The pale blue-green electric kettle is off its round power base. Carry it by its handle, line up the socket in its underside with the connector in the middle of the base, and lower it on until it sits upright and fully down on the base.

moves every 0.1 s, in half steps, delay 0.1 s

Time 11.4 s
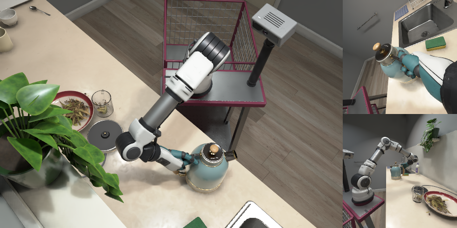C558 R525732358556548567556537426000t554600578i522551582m505548576r488555588e537659406

R506498502500502489500i500499497m500500497r500498497
R506498502499500491500i500499497m500500497r500498497
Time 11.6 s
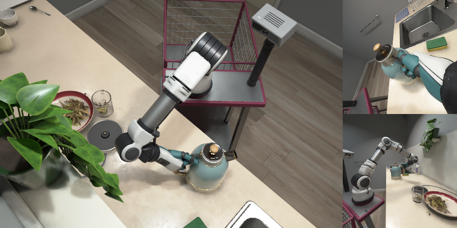C558 R525732358559546567557535426000t554600578i522550581m505547574r488554586e535659406

R506498502499500491500i500499497m500500497r500498497e481502500
R508498503500502489500i500499497m500500497r500498497e478500503
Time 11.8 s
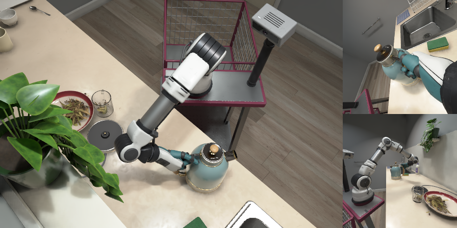C558 R526732358560544567558533426000t554600578i522550580m505546573r488552584e535660406

R508498503500502489500i500499497m500500497r500498497e478502503
R508498503500502489500i500499497m500500497r500499497e481502500
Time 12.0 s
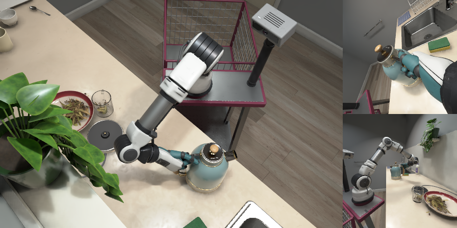C558 R526732358562542566559531425000t554600578i522549579m505545571r488551583e532660406

R508498503500500489500i500499497m500500497r500499497e478504501
R508496503501500485500i500499497m500500497r500499497e472506501
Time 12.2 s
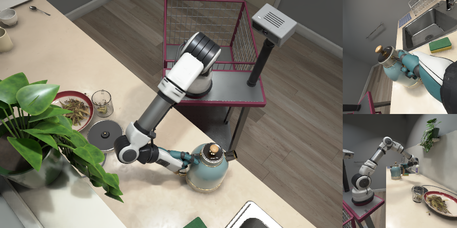C558 R527732358564539566559528425000t554600578i522549578m505544570r488550581e530660407

R508494503500500481500i500499497m500500497r500499497e463506502
R508494503499502478500i500499497m500500497r500499497e460508500
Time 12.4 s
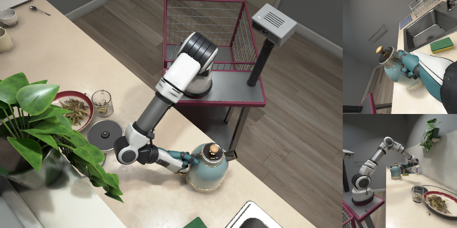C558 R527732358566536566560526425000t554600578i522548577m505543568r488550579e528660407

R508494503500502477500i500499497m500500497r500499497e459510502
R508492503500500477500i500499497m500500497r500499497e459510502
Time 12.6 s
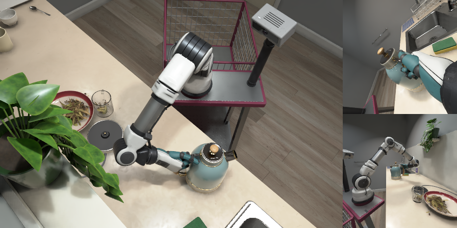C558 R528731358569530565562522424000t554600578i522547577m505542567r488549577e524661407

R508490503500500477500i500499497m500501497r500499497e457512502
R508490503500502477500i500499497m500501497r500499497e458512504
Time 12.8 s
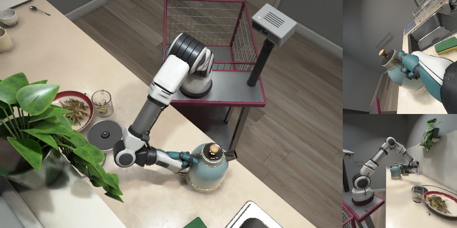C558 R528731358572524565563517424000t554600578i522547576m505541565r488548575e520662407

R508490503500502477500m500501497r500499497e458512504
R507488505498500476500m499501497r500499497e458514504
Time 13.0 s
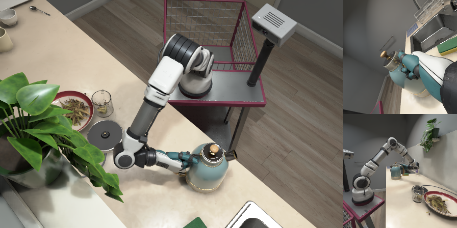C558 R529730358574518564563513424000t554600578i522547576m506540564r488548573e515663408

R507486505497500478500m499501496e460514505
R508480503496500482500i500499496r500500497e469508508
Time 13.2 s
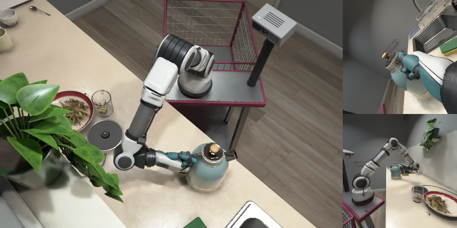C558 R529729358576510564564507423000t554600578i522546576m506538562r488547571e509664409

R508474503494500487500m499502496r500500497e477502511
R505466504493500489500m499502496e479496516
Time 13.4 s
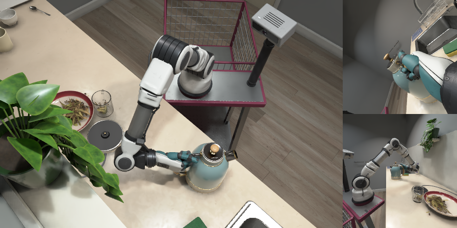C558 R530728358576507564564504423000t554600578i522547577m506537561r488547570e508665409

R502460505493502489500r500500497e477494522
R503456503492502487500m499502496r500500497e472494524
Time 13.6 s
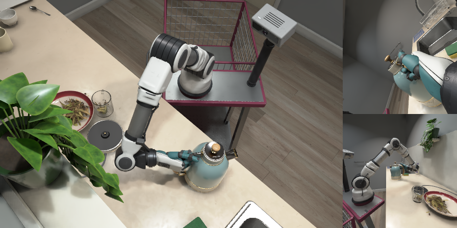C558 R530726358577506564564502423000t554600578i523547577m506537560r488546567e506664411

R506452502492502487500m499502496e471498521
R506456502492500487500r500500497e475500516
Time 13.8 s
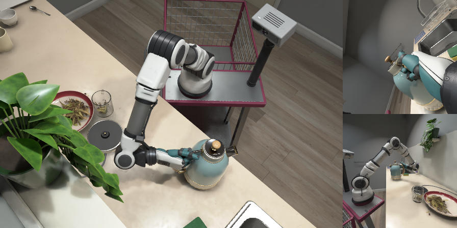C558 R530723358577505563563499423000t554600578i523546577m506536559r488546566e504663414

R505464504492500487500m499503496e480504510
R503478503
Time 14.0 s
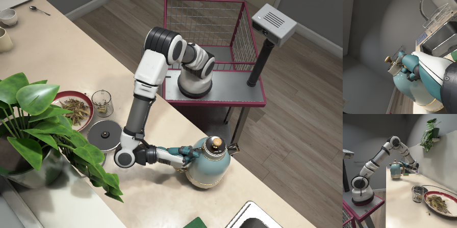C558 R531719358577505563563496423000t554600578i523546577m506535558r488546565e502662416

Rr500500497
R504490501
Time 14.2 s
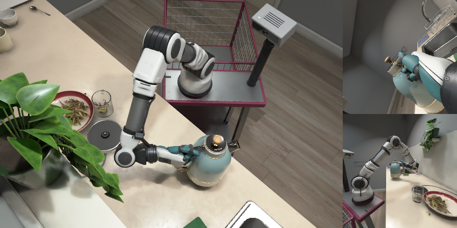C558 R531717358577504563563494423000t554600578i523546576m506535558r488546564e501662417

hold
R503490503495500490500
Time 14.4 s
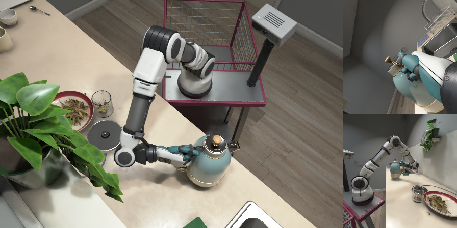C558 R531717358578504563563494423000t554600578i523546576m506535557r488545564e501662417

hold
R499490504497502490500
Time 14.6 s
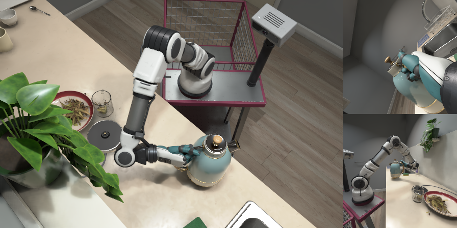C558 R531717358578504563563494423000t554600578i523546576m506535557r488545564e501662417

R493490508496506492500e484504509
R479490516496510492500e473500522
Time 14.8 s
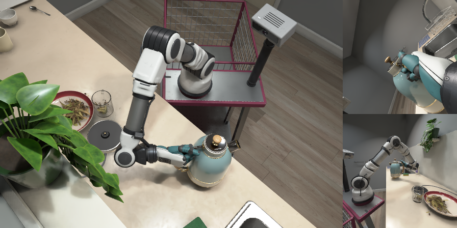C558 R531717358578503562562493422000t554600578i523546576m506535557r488545564e500662418

R465488526496514492500e469494533
R452486532498520493500e475490540
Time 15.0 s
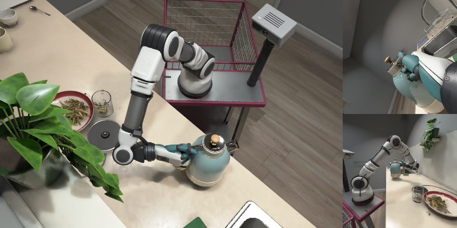C558 R528717360581502559559492420000t554600578i523546576m506535557r488545564e498661421

R441486540496524492500
R433488544496526492500
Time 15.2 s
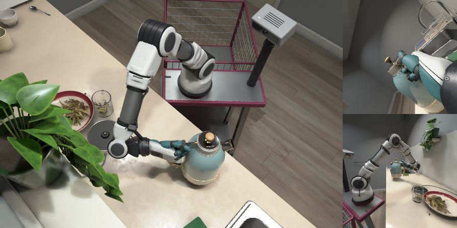C558 R524716362584502554554492416000t554600578i523546576m506535557r488545564e497660424

R431488545496526492500
R427488548496528492500
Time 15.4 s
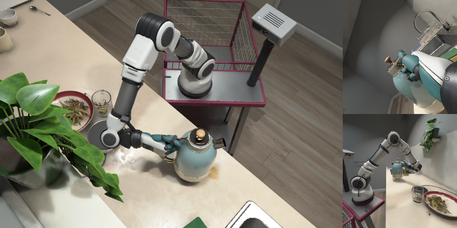C558 R517716366589502546546492412000t554600578i523546576m506535557r488545564e495658429

R427488548496528494500
R425488549496528494500
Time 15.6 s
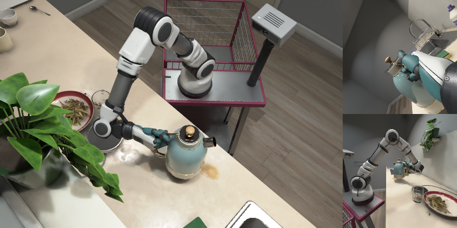C558 R510716370593501537537492407000t554600578i523546576m506535557r488545564e494657434

R423488549496526494500
R420488550496526494500e466502552
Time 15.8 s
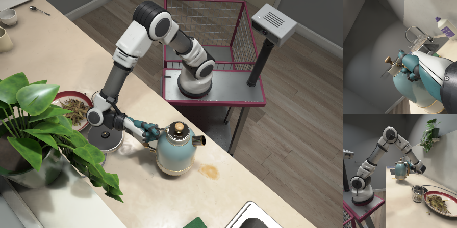C558 R502715375596501527527493404000t554600578i523546576m506535557r488545564e493655438

R423490549496526494500e466504552
R424490547494526494500e470506542
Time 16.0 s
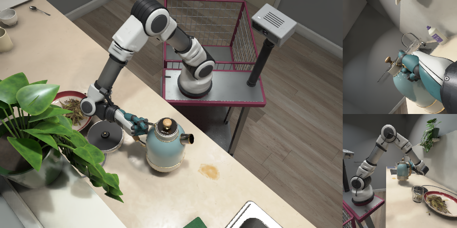C558 R493715379598501518518493402000t554600578i523546576m506535557r488545564e490655443

R422492546494526494500e475508534
R422492546493524495500e469510538
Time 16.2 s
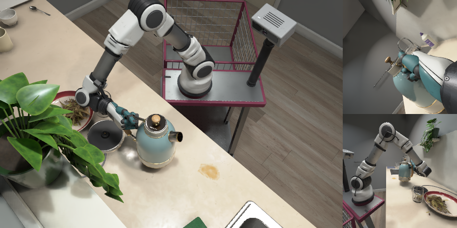C558 R485715383600501508508493401000t554600578i523546576m506535557r488545564e488655448

R422494546493524495500e466512547
R422492546493524495500e467514545
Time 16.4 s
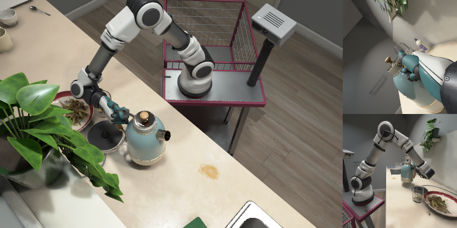C558 R475715389600501497497493400000t554600578i523546576m506535557r488545564e484656454

R422494544495522496500e470516536
R426494541495522496500e471516528
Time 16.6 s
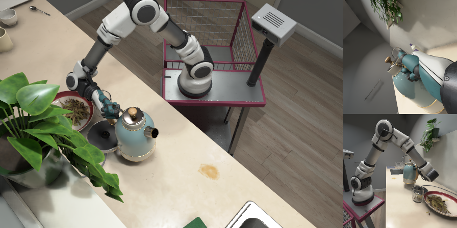C558 R468715392599500490490493401000t554600578i523546576m506535557r488545564e483656457

R424496541493522495500e468520531
R428498540492520497500e464522540
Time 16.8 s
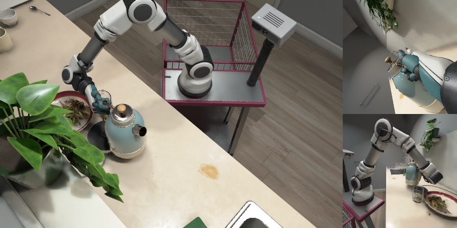C558 R458716397598500480480494402000t554600578i523546576m506535557r488545564e479658461

R434498536492518497500e466524541
R442498532492514497500e470522530
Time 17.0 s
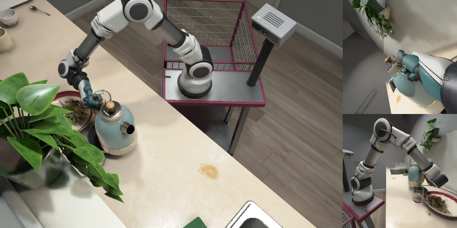C558 R452717399597500475475494403000t554600578i523546576m506535557r488545564e477659464

R453498525492512497500e474520518
R465496519492510499500e481518512
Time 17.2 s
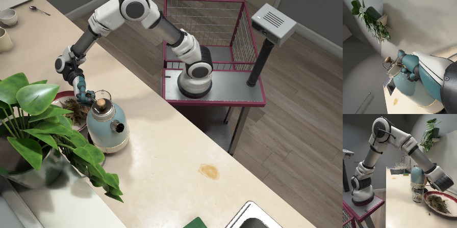C558 R445717402595500470470494405000t554600578i523546576m506535557r488545564e475661467

R478494513492506499500e484514509
R488492509
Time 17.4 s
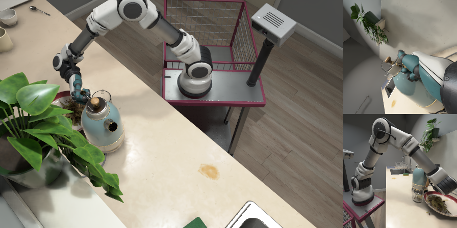C558 R441718404594500466466494406000t554600578i523546577m506535557r488545564e473662468

R499492504492500497500
hold
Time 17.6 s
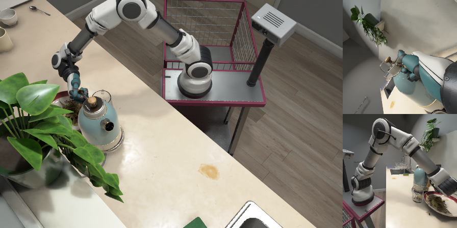C558 R439718405594500465465494406000t554600578i523546577m506535558r488545564e473663469

R504490501490500498500
R501490503489500500500
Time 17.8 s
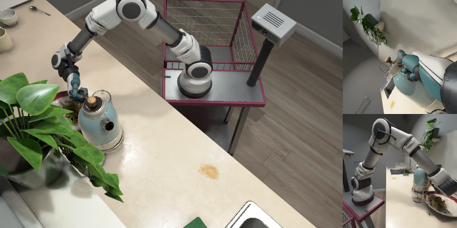C558 R439718405594500465465495407000t554600578i523546577m506535557r488545564e473663469

R501492503489500500500
R503492503491500501500
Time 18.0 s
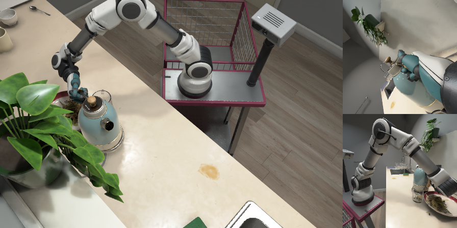C558 R439718405594500465465493407000t554600578i523546576m506535557r488545564e472663469

R504490501491500501500
hold
